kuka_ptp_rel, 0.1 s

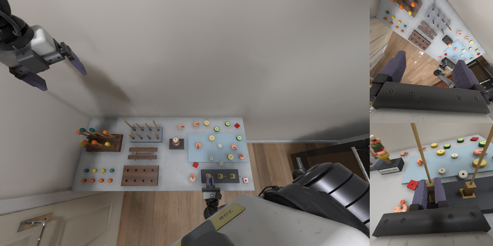R joints -19 16 -70 78 -86 -100 -54, 119 -143 78, 85 -49 -17, -50 -87 0, 15. L joints 107 26 -92 79 -76 98 -127, 593 134 637, 0 0 -100, 0 -100 0, 94. Torso joints 742. Base. Head -30 69. Camera 208 -28 925, 31 -18 -93, -50 -86 0

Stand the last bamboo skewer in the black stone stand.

R: PTP_REL {A1 0.09, A2 -0.25, A3 0.05, A4 -0.76, A5 0.07, A6 0.11, A7 0.50}
R: GRIP(0.0)
